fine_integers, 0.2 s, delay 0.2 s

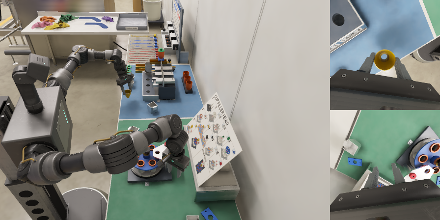R 602 -296 1017, 0 0 -100, -64 76 0, 37. L 486 559 890, 16 -22 -96, -82 -58 0, 54. Base. Camera 389 -852 1869, 21 74 -64, 97 -25 3
60158,-29590,101725,-10759,29486,-35,3684,48585,55914,88965,26635,-13751,3646,5402,0,0,0

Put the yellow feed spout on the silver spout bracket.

60154,-29642,101714,-10758,29482,-29,3685,49764,46946,93317,27301,-12596,3652,4406,1,0,1
